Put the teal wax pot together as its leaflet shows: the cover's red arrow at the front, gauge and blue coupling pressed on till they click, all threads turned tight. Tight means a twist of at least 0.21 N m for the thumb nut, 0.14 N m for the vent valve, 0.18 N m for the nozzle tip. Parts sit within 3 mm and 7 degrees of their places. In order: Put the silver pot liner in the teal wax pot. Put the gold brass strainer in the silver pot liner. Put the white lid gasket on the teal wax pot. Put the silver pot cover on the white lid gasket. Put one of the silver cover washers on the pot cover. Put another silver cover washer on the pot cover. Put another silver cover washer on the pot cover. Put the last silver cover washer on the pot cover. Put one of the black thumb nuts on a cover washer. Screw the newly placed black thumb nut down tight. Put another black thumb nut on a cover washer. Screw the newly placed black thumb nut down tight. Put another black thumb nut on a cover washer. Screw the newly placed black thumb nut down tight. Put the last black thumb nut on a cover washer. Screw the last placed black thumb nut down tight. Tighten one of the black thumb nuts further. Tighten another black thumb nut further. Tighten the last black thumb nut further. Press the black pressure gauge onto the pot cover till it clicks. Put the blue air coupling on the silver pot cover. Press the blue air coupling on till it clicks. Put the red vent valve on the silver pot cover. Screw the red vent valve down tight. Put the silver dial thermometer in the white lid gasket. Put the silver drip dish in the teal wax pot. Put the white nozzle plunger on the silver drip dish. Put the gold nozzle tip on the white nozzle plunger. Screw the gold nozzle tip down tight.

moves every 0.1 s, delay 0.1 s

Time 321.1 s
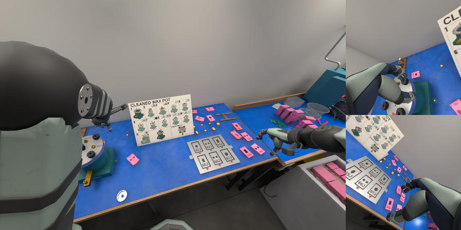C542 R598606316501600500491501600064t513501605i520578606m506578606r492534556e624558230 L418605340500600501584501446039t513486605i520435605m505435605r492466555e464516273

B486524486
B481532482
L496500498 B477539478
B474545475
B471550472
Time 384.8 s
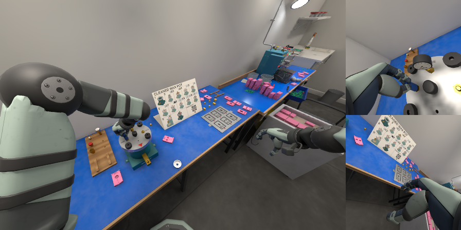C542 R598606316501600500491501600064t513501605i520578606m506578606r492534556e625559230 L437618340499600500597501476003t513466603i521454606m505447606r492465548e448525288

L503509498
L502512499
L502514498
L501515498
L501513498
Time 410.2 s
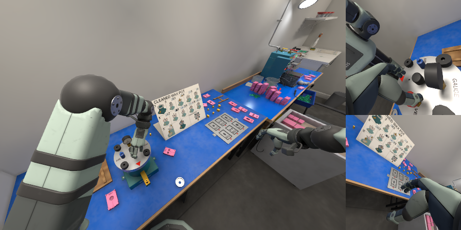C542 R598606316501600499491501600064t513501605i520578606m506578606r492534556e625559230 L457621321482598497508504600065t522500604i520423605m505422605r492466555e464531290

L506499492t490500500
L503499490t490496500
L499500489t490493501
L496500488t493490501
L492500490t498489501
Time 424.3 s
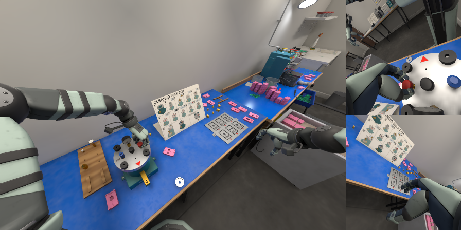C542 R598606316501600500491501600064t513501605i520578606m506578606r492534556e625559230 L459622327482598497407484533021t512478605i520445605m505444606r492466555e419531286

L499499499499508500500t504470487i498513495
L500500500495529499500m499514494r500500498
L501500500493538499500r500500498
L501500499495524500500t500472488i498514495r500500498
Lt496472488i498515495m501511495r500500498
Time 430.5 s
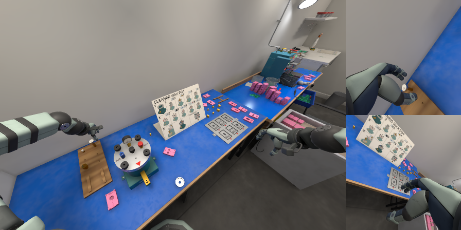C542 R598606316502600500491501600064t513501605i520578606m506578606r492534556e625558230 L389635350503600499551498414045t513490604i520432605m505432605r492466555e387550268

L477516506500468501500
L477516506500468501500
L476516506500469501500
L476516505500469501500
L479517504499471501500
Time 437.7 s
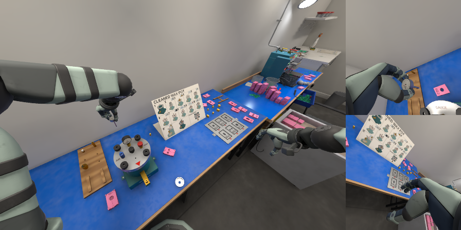C542 R598606316501600500491501600064t513501605i520578606m506578606r492534556e625558230 L430592342499600500591500459024t513480604i520443605m505443605r491464547e436516275

hold
hold
hold
L497500499
hold
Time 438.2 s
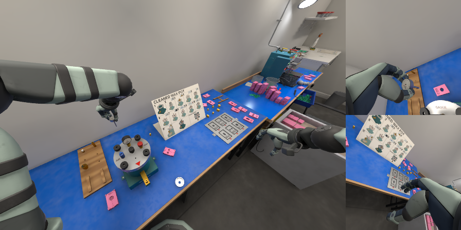C542 R598606316501600500491501600064t513501605i520578606m506578606r492534556e625559230 L430592342500600500591500459024t513480604i520443605m505443605r491464547e436516275

hold
hold
L499499499 B499499500
B494494500
B484485501
B473476501
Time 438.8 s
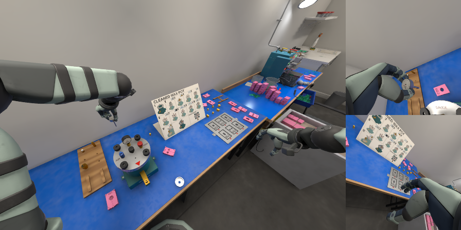C542 R599606316502600499491501600064t513501605i520578606m506578606r492534556e626558229 L430593342500600500591500459024t513480604i520443605m505443605r491464547e437516274

B464468501
B459464501
B459464501
B463467501
B470473501
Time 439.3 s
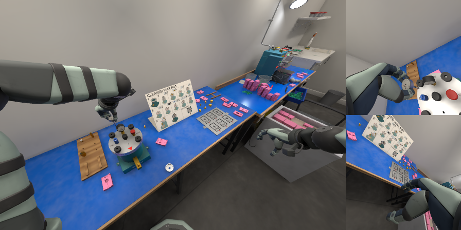C542 R598606316501600500491500600064t513501605i520578606m506578606r492534556e624559231 L429592342499600500591501459024t513480604i520443605m505443605r491464547e435516276

B480482501
B491492500
hold
hold
hold
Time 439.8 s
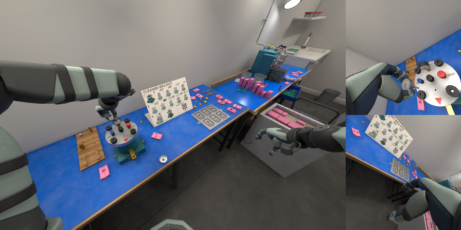C542 R597606317501600500491500600064t513501605i520578606m506578606r492534556e624558232 L429592343500600500591501459024t513480604i520443605m505443605r491464547e435516276

hold
hold
hold
hold
hold
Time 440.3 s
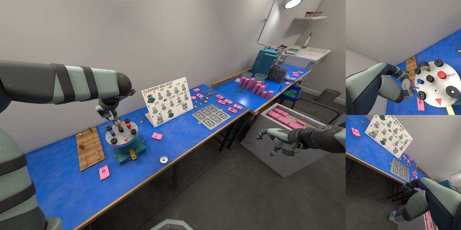C542 R598606316501600500491500600064t513501605i520578606m506578606r492534556e625559230 L429592342499600500591501459024t513480604i520443605m505443605r491464547e435516275

hold
L499503499500498500500
L501508499500495500500
L502515501500491500500e514508514
L502521504500488500500e520511518
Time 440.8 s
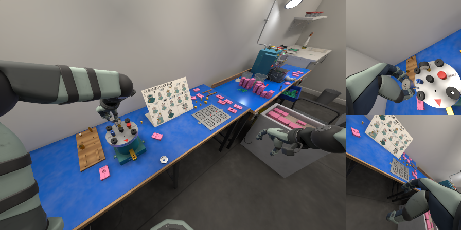C542 R598606316501600500491500600064t513501605i520578606m506578606r492534556e625559230 L430594343500600500592500462024t513480604i520443605m505443605r491464547e437517277

L502525505500487500500e518515521
L502526504500486500500e515518523
L501525502500487500500e515518520
L500523502500490500500e516516516
L500518501500494500500e511512511
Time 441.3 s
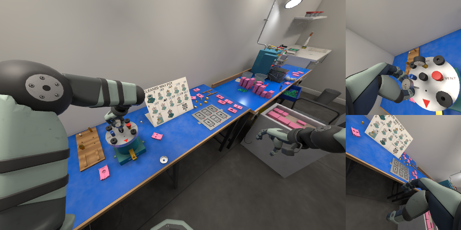C542 R598606316501600500491501600064t513501605i520578606m506578606r492534556e625559230 L431607345499600500599501486024t513480604i520443605m505443605r491464547e446525287

L500511499500497500500
L499505498
hold
hold
hold
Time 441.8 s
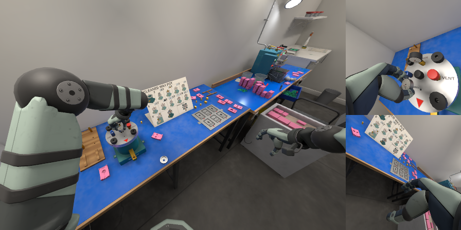C542 R598606316501600500491500600064t513501605i520578606m506578606r492534556e625559230 L431613346499600499600501492024t513480604i520443605m505443605r491464547e448528290

L499501499
L499503499500500499500
L499504498
L499503498
L499502498
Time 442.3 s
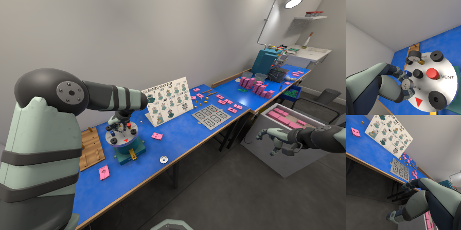C542 R598606316501600500491501600064t513501605i520578606m506578606r492534556e625559230 L431614345500600499600500492024t513480604i520443605m505443605r491464547e448528290

hold
hold
L499499499
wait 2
L500500499
L500502499
L499504499
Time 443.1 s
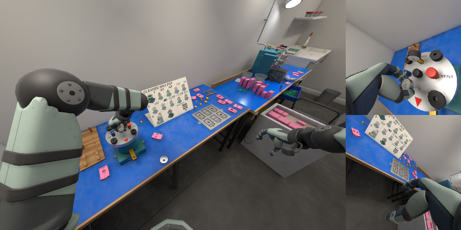C542 R598606316501600500491501600064t513501605i520578606m506578606r492534556e625559230 L432615345500600499600500492024t513480604i520443605m505443605r491464547e448529290

L498504499
L499503498
L499501498
hold
hold
L499504499
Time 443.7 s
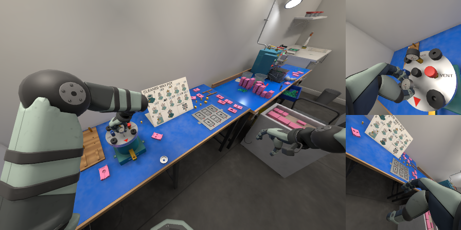C542 R598606316501600500491501600064t513501605i520578606m506578606r492534556e625559230 L432617345500600499600500492024t513480604i520443605m505443605r491464547e448529291

L499509499
L499514499
L499516499
L499514499
L499510499
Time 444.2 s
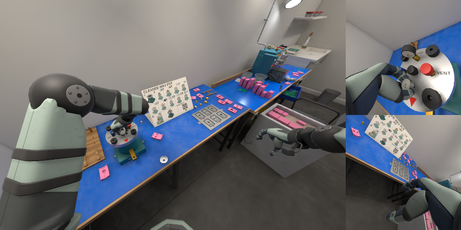C542 R598606316501600500491501600064t513501605i520578606m506578606r492534556e625559230 L432622345500600499600500492024t513480604i520443605m505443605r491464547e447532293

L499507499
L499504499
hold
hold
Lt501490498i500505499m500505498
Lt500497500i500502500m500502500
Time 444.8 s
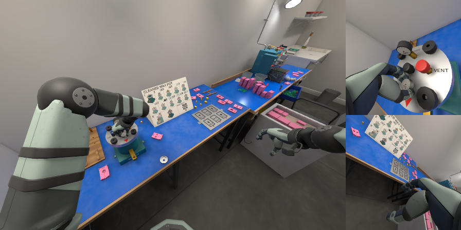C542 R598606316501600500491500600064t513501605i520578606m506578606r492534556e625559230 L432626345500600499600500492024t513479604i520444605m505443605r491464547e447534295

Lt500501500i500499500m500499500
hold
Lt500501500i500499500m500499500
Li500499500m500499500
Lt500503500i500497500m500497500
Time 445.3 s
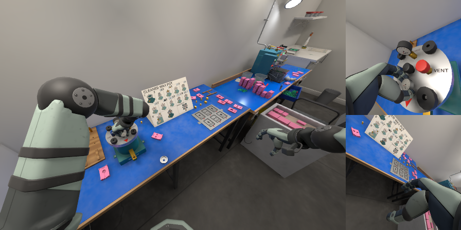C542 R598606316501600500491501600064t513501605i520578606m506578606r492534556e625559230 L432626345500600499600500492027t513482604i520442605m505441605r491464547e447534295

Lt500505500i500494500m500493500r500501502
Lt500504500m500495500r500501504
Lr501502505
Lr501501505
Li500499500r500501504
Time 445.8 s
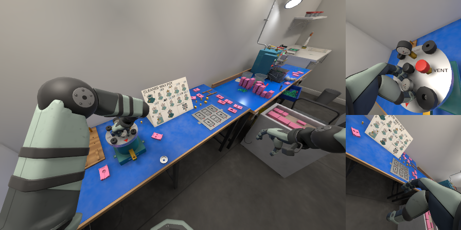C542 R598606316501600500491501600064t513501605i520578606m506578606r492534556e625559230 L432626345500600499600500492037t512486604i520436605m505436605r492466551e447534295

Lr500500503
hold
hold
L499496498
L499492498
L499487499
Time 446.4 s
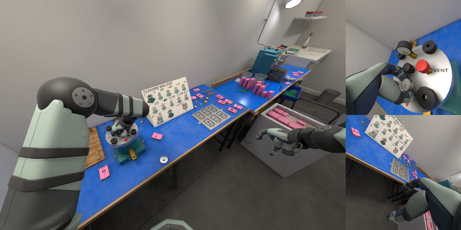C542 R598606316501600500491501600064t513501605i520578606m506578606r492534556e625559230 L432625345500600499600500492038t512486604i520435605m505436605r492466555e447534295

L498484499
L498485499
L499488499
L499494499
hold
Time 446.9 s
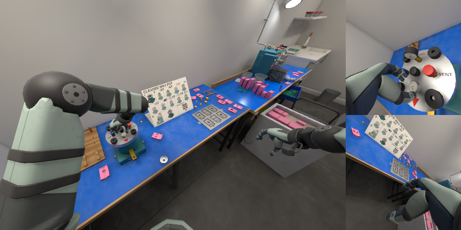C542 R598606316501600500491500600064t513501605i520578606m506578606r492534556e625559230 L432618345500600499600500492038t512486604i520435605m505436605r492466555e448530292

hold
hold
L501495498500501499500t500502500i500498500m500498500
L503491498500505500500t500505500i500495500m500495500
L509491496499513500500t500508500i500492500m500491500
L516493495498520500500t500511500i500490500m500489500
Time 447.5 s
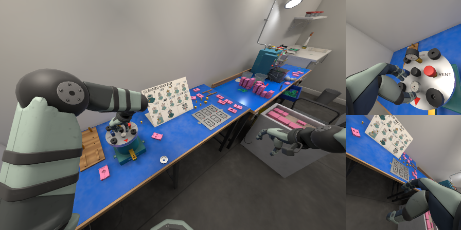C542 R598606316501600500491501600064t513501605i520578606m506578606r492534556e625559230 L433616345500600499599500488041t512487604i520434605m505434605r492466555e448528290

L520497494498526501500t500509500i500491500m500491500
L523501494498530501500
L524503494498531501500
L524503493498531502500
L524503493498531502500
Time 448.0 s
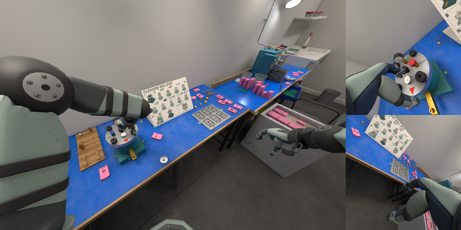C542 R598606316501600500491501600064t513501605i520578606m506578606r492534556e625559230 L444615342497600495582500442063t512498605i520422605m505423605r492466555e448522284

L525505493499531502500
L525511493499531502500
L525519493499531502500e495505506
L524527493499531502500
L524534493499531502500
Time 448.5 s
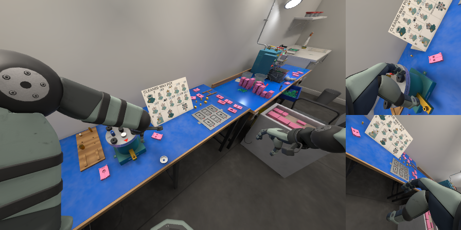C542 R598606316501600500491500600064t513501605i520578606m506578606r492534556e625558230 L458621339489599496535500406064t512499604i520422605m505422605r492466555e447520282

L524537492500531502500
L525538492501531502500
L524538492501530503500
L524539492501530503500
L523539492501530502500
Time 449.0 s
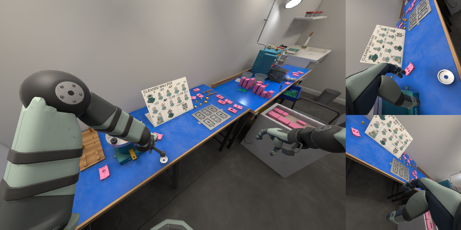C542 R598606316501600500491501600064t513501605i520578606m506578606r492534556e625558230 L473641335484599504476500403064t512499604i520422605m505422605r492466555e448531293

L522539492501530502500
L518536494501525501500
L514533495501519501500
L507525497501511501500
L503515498
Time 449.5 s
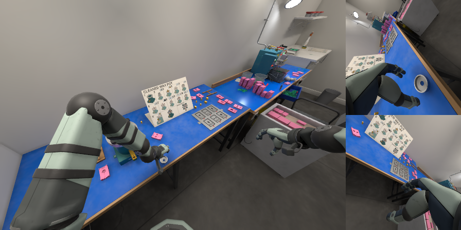C542 R598606316501600500491501600064t513501605i520578606m506578606r492534556e625558230 L484662332485598514432500426064t512499604i520422605m505422605r492466555e448549303

L500507498500501499500
hold
hold
hold
hold
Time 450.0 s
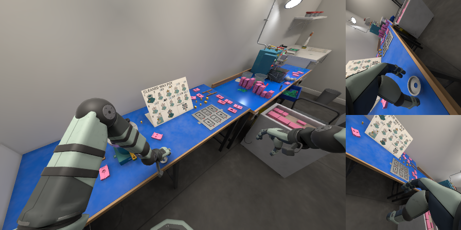C542 R598606316501600500491500600064t513501605i520578606m506578606r492534556e625558230 L485666332485598514430500429064t512499604i520422605m505422605r492466555e448553305

hold
L500499500
hold
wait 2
L499503499
L499508499e499509503
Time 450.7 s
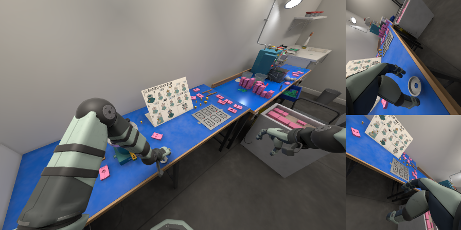C542 R598606316501600500491501600064t513501605i520578606m506578606r492534556e625558230 L485666332485598514430500429064t512499604i520422605m505422605r492466555e448553305

L499512499e499512504
L498513499e500513504
L498509499e501510503
L499504498e501504501
Le499503501
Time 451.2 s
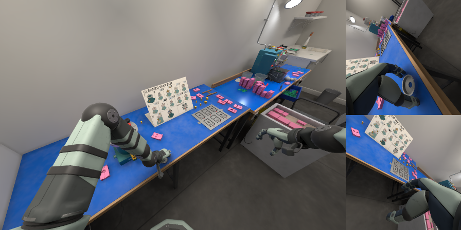C542 R598606316501600500491501600064t513501605i520578606m506578606r492534556e625558230 L485672332485598514430500429064t512499604i520422605m505422605r492466555e448558306

L499500499
hold
hold
Lt500498500i500502500m500502500
Lt500495500i500505500m500505500
hold
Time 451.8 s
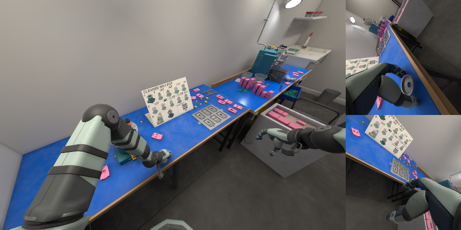C542 R598607316501600500491501600064t513501605i520578606m506578606r492534556e625559230 L485673332485598514430500429064t512499604i520422605m505423605r492466555e448559306

Lt500495500i500505500m500505500
Lt500495500i500505500m500505500
Li500505500m500505500
Lt500496500i500505500m500505500
Lt500496500i500505500m500505500
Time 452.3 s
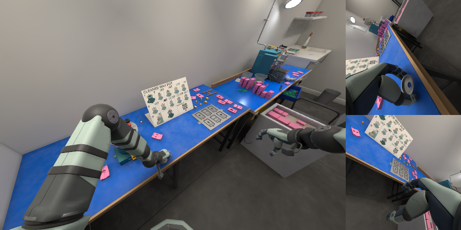C542 R598607316501600500491501600064t513501605i520578606m506578606r492534556e625559230 L485672332486598514430500429049t512492605i520430605m505430605r492466555e448559306

Lt500496500i500505500m500505500
Lt500501500i500505500m500501500
Lt500498500i500501500m500501500
Lt500493500i500502500m500503499r500500499
Lt501486498i500504499m500506498r500500497
Lt501485498i499505499
Li499507499m500507498
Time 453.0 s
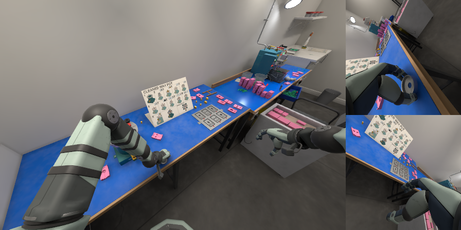C542 R598607316501600500491501600064t513501605i520578606m506578606r492534556e625559230 L485672332486598514430500429043t512489605i520434605m505434605r492466554e448559306

Lm500508498r500500498
Lr500500498
L499496499r500500498
L499491499
L499483499r500500498
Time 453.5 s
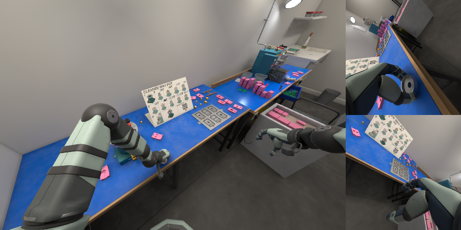C542 R598607316501600500491501600064t513501605i520578606m506578606r492534556e625559230 L485671332486598514430500429042t513488604i520434605m505434605r492466550e448558306

L497475498500501500500
L489468498500502500500
L480465497500502500500m500507499r500499499
L472465495500503500500
L465467494500504500500
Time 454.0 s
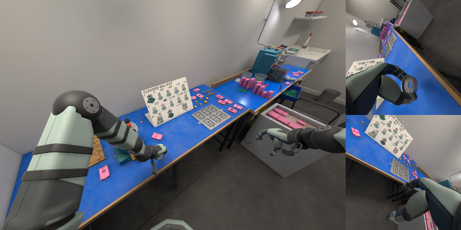C542 R598607316501600500491501600064t513501605i520578606m506578606r492534556e625559230 L479656331486598515428500431042t513488604i520434605m505434605r492466548e442545301

L463467494500505500500
L463467494500505500500r500499499
L463468493500504500500
L463468493500504500500
L463469494499505501500
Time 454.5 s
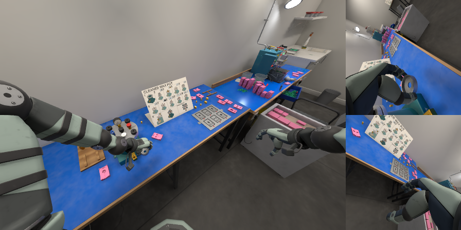C542 R598607316501600500491501600064t513501605i520578606m506578606r492534556e625559230 L459638328488598516422501437042t513488604i520434605m505435605r492464547e421530286

L466473494499504501500
L473486495500503500500
L482502497500502500500
L490517499
L496525500
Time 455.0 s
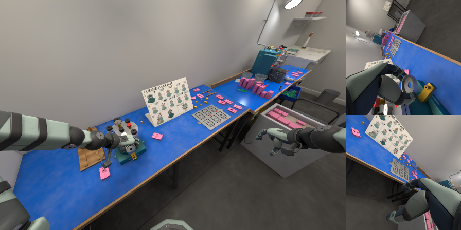C542 R598606316501600500491500600064t513501605i520578606m506578606r492534556e625559231 L446631326488598517418500442042t513488604i520434605m505435605r492464547e409525271

L499522499
L500514499
L500506498
hold
hold
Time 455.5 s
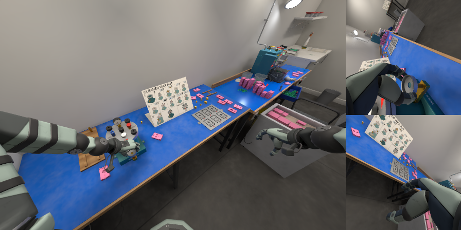C542 R598606316501600500491501600064t513501605i520578606m506578606r492534556e625559230 L445639326488598517418500442042t513488604i520434605m505435605r492464547e407531277

hold
L499502500
L499505500
L500507500
L500509500500500499500
